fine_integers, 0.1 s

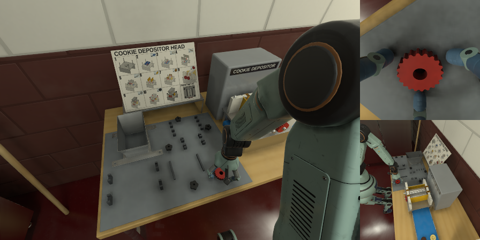R 306 -77 801, 0 0 -100, 86 50 0, 69, tips 0 -43 146, 37 21 146, -37 21 146. Base. Camera 56 186 1437, 68 -21 -70, -29 -96 0
30618,-7721,80090,15606,27209,-3,6948,0,-4264,14603,3702,2130,14642,-3726,2121,14603,0,0,0

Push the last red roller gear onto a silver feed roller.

30614,-7722,80124,15596,27195,2,6449,0,-3864,14603,3302,1930,14642,-3326,1921,14603,7,-15,0
